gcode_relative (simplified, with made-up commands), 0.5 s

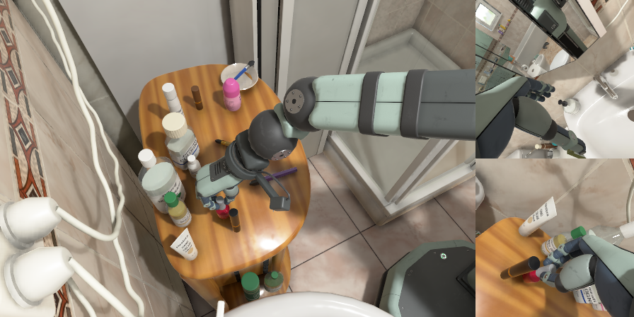R 534 -547 71, -1 1 -100, 88 -47 -1, 7, tips 12 28 104, 20 48 105, 5 49 105, -8 35 48. L 562 -22 333, 0 0 -100, -100 0 0, 81, tips 13 10 103, 18 -89 104, 3 -89 105, -11 -90 102. Camera 615 -310 640, -24 -44 -86, -82 57 -6

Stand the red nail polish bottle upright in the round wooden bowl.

T1 G91 G1 X-52.4 Y-25.5 Z29.1 A-0.3 B0.3 C-13.5 S0.0
T1 M100 (middle) 0.4 -1.3 -1.0
T1 M100 (ring) 0.0 0.9 -1.3
